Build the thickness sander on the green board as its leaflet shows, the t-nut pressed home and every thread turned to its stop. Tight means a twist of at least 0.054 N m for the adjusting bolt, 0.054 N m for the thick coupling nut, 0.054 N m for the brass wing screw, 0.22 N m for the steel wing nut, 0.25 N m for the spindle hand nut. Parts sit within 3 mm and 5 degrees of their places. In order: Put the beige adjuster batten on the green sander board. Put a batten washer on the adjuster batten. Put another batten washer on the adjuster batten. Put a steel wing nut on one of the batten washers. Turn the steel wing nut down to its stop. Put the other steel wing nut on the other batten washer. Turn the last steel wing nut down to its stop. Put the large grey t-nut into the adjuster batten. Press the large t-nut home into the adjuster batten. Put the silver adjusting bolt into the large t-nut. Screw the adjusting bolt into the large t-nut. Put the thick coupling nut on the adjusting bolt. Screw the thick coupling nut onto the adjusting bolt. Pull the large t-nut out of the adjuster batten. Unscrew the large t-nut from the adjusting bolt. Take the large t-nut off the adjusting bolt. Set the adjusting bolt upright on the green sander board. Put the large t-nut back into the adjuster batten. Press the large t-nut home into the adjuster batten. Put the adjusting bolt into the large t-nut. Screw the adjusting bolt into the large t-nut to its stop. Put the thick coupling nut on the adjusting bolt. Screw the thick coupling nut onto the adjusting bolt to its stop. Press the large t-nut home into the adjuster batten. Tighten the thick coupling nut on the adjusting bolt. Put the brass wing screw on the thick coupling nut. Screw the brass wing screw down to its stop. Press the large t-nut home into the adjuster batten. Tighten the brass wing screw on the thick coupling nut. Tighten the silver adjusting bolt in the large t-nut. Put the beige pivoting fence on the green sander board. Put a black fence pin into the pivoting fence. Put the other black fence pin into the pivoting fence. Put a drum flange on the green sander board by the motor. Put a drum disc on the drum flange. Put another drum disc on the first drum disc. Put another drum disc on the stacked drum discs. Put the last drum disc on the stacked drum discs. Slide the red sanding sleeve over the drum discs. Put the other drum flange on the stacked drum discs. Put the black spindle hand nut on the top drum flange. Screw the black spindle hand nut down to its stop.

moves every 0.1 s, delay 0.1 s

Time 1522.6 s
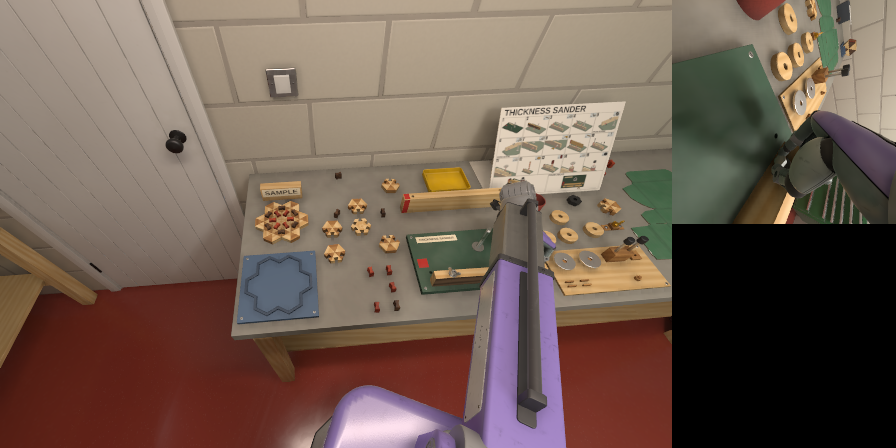C552 R630695363496586449599509507000t515535621i516562622m507534582r492530574l483531565e595642360

R493502499507498462500t502512496m500499496r500499496l501499496
Rt502509497i502488497m500499496r500499496
Rt502507498i501491498m500499496r500499496l500500498
R500500499t502504499i501494499m500500496r500499496l500501499
R500500499500499500500t501503499i500496499m500501498r500500497l500501500
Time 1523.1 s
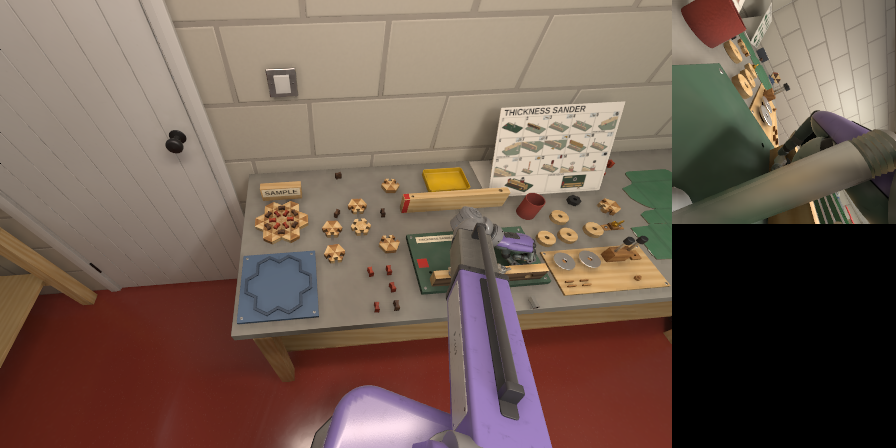C552 R629695363542580458590456507000t515535621i516562622m507532575r492528569l484530559e576657356

Rt501502499i500496499m500501501r500501499l500501503
Rm500501503r500502500l500501504
Rt501501500i501498500m500500501r500501500l500500502
Rt500501500i501500500m500499498r500499499l500500498
R502499499498501511500t500499500i500501500r500499499l500500498
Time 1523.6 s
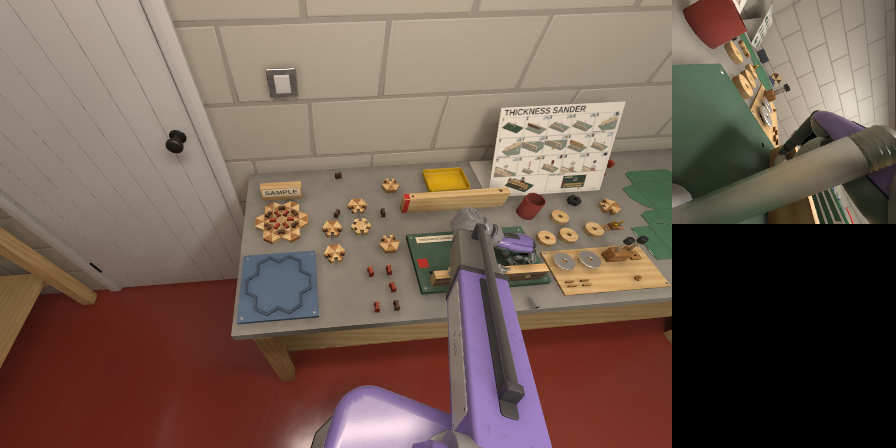C552 R629695363543580458590456508000t515534621i516563622m507533575r492529568l483531560e576657355

R505498500495502531500r500499499l501500498
R508498500492502546500t500498500
R509498501490500552500t500498500i500501500
R509499501490499553500t500495500i500504500m500500501l500500501
R508500501492499554500t500494500i499505500m500501503r499501504l499501504
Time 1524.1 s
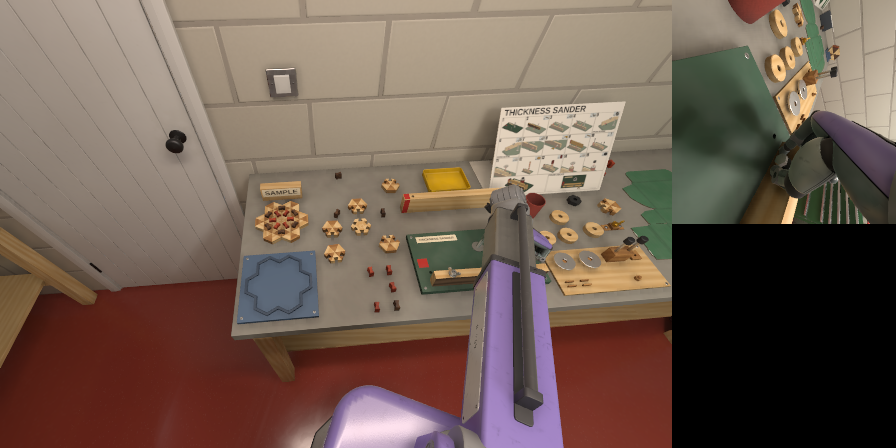C552 R630695363489584447598518508002t515532622i516565623m507532573r492528567l483531558e595643360

R507500501495499543500i499503500m500503510r499501506l499500505
R504499500498500523500l499501509
Rm500501504r500502506l500501509
R500499499m500501503r500501503l500501503
Rm499501503r500501502l500501502
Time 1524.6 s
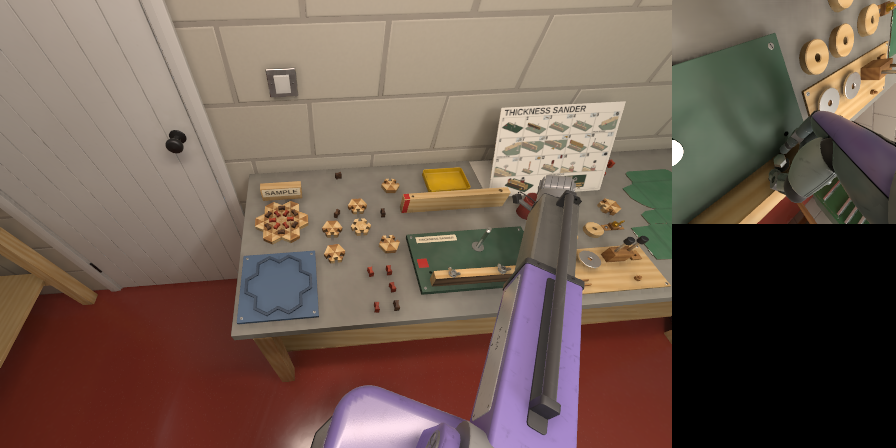C552 R631695363452566442578562506010t515527621i515569623m507534582r491530576l482531568e621639366

Rr500501502l500501502
Rm500501503
R500500499500500504500t500502501i500498500m500501502l500500503
R501501499499500512500t500504501i500496500
R502501499499500513500l500500501
R502500499499500508500t500505500i501495500
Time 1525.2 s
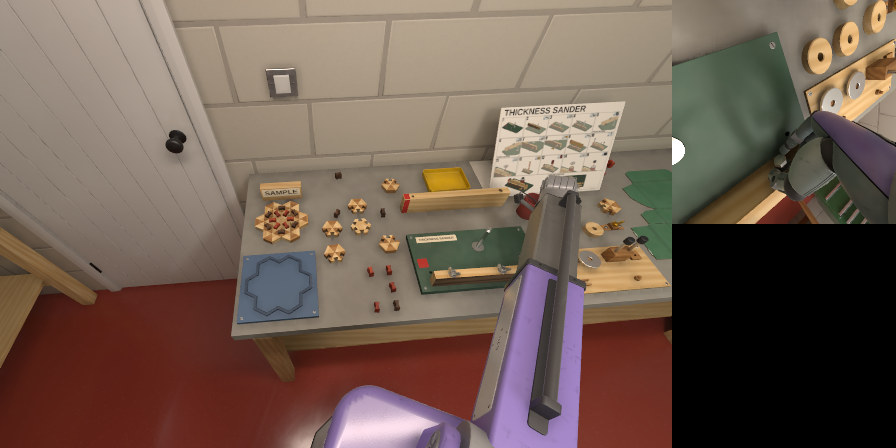C552 R631695363448563442574567506008t515528622i515567623m506536586r491531579l482532570e624639366

Rt500502499i500499500
R499499499500500500500t501506498i501494499m500500499r500500498l501500499
R498498499501500487500t500501500i500499500m500500501r500500499l501500500
R495497499503500465500t500502500i500497500m500500501
R492496498507501448500t501507498i501493499m500499498r500499498l500500499
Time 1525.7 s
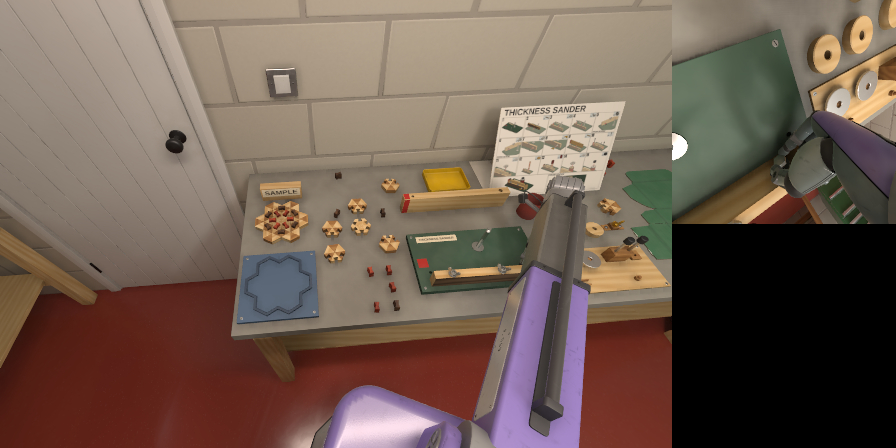C552 R631695363447562442573568506001t515533622i516563622m506536586r492532578l482532570e625640367

R490496497510501441500t501512495i502488497m500498496r500499496l501499496
R490498497512500440500t502512495i502488497m500498496
R490500497512498439500t501512497i502488497m500498496r500499496l502500496
R491501499509497451500t501512497i502487497m500498496r500499496l502500496
R495501500505498474500t501512496i502486496m501499496r500499496l501500496
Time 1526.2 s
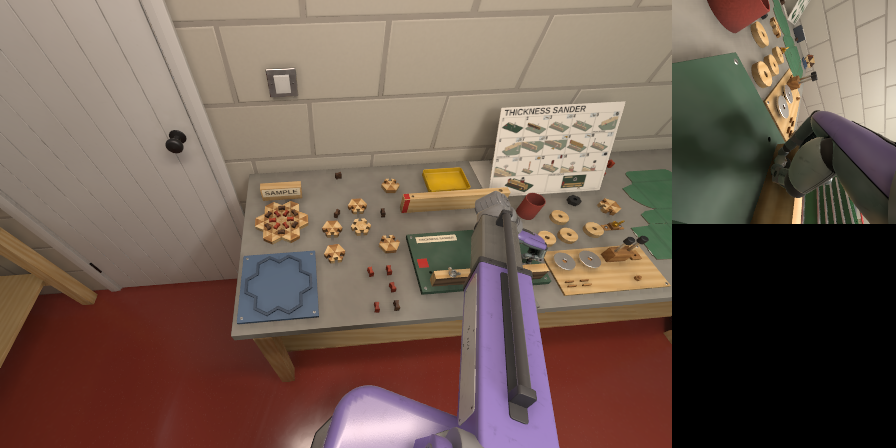C552 R630695363523586454597478507000t515534621i516561622m506534583r492530574l483531566e584650357

Rt501509497i502487497m501499496r500499496l501499496
Rt501506498i501490498m500499496r500499496l500499496
R500499500500500499500t501505499i501493499m500499496r500499496l500500497
Rt501503499i500495499m500500497r500500496l500501500
Rt500502499i500496499m500501499r500501498l500501503
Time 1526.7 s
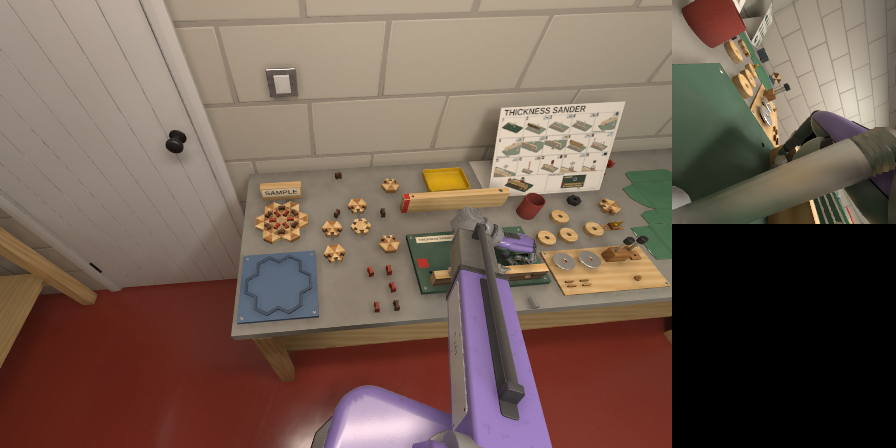C552 R630695363543580458590456507000t515534622i516562622m507532576r492529569l483530559e576658356

Ri500497499m500501501r500501500l500500502
R499500499500500501500t500501500i500499500m500500501r500500501l500499500
R500499499499500504500t500500501i501500500r500499500l500499499
R503498499497501521500t500499500m500499500
R507498500493501539500i501500500
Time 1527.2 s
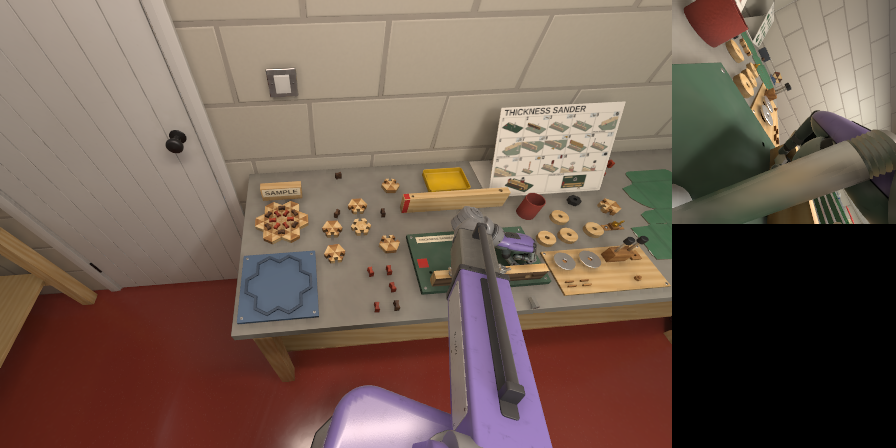C552 R629695363539581457591460508000t515534622i516564623m507532576r492529568l483530559e577657356

R509498501491501550500t500498500i499500500
R509499501490500552500t500496500i499502500
R508500501491499554500t500494500i499505500m500501503r500501503l500500502
R508501501493499550500l500500504
R506499501496499533500i500503500m500501503r499502507l500501507
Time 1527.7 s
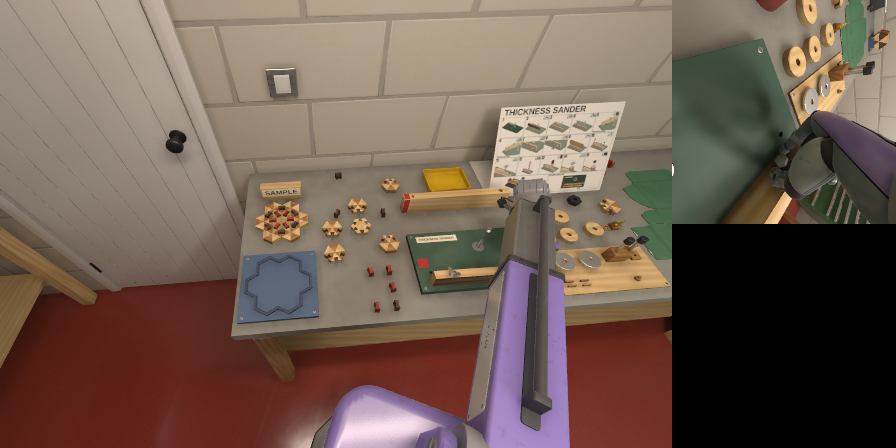C552 R630695363467576444590544507006t515529622i515568623m507532577r492529570l483530560e607640363

R503499499499500515500m500501503r499502506l500501507
Rm500501503r499501503l500501505
Rm500501503r500501503l500502504
Rm499501503l500502504
R500500499499500504500t501504500i500499500m499503505
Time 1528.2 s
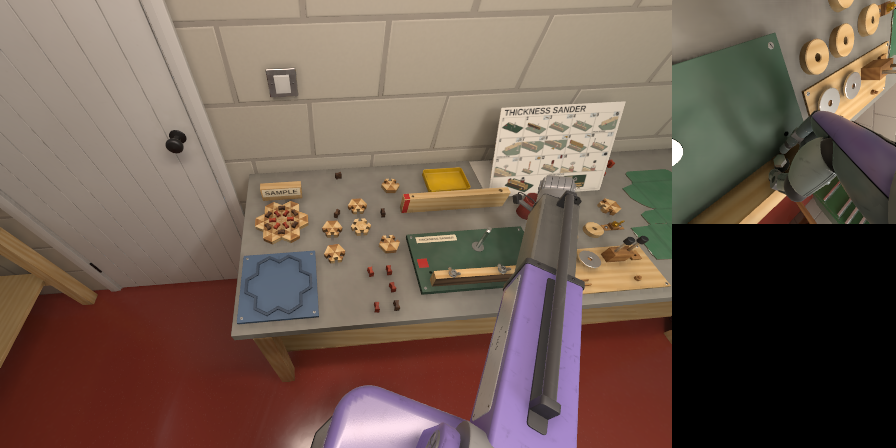C552 R631695363452567442578562507009t515527622i515569623m507534582r491531577l482532568e621639366

R501500499499500511500t501505500i500495500
R502501499499500513500t500505500i500492499l500500501
Rt500504500i500497500m500500501
Ri500498500
hold
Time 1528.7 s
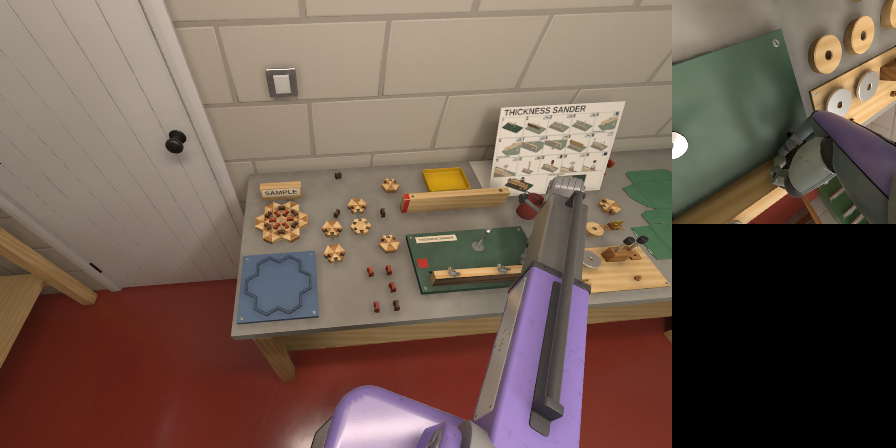C552 R631695363444559441569572506003t515532622i516564622m506536587r491532579l482532570e627640367

R498498499501500487500t500501500i500501500
R495497499503501466500t500505498i500496499m500500499r500499498l500500499
R492496498506501448500t501511496i501491498m500498496r500499496l501499497
R490496497510501441500t502514495i502488497l501499496
R490498497512500440500m500498496r500499496l502499496
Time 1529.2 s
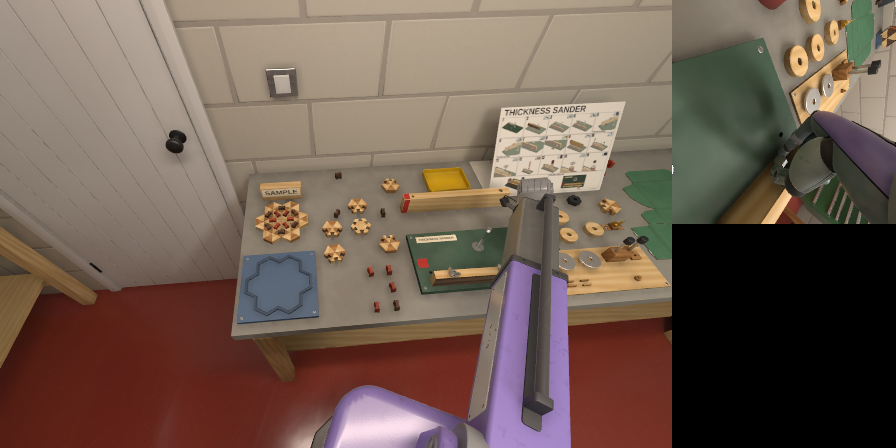C552 R631695363479581446595530507000t515534621i516562622m506535584r492531577l482532568e609639364

R491500497512499440500t502511496m501498496r500499496l502499496
R492501499509498451500m501499496r500499496l501500496
R495501500505498473500t501511496m500499496r500499496l501499496
Rm500499496r500499496l501499496
Rm500499496r500499496l500500497
